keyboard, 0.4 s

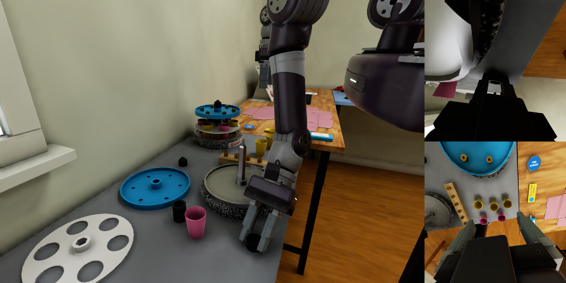R 204 110 849, 0 100 0, 42 0 91, 94. L 82 352 334, -41 77 -49, 77 -1 -64, 30. Base. Camera 370, 0 38 93, 100 1 0

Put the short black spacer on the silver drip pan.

L> r10 w2 x30
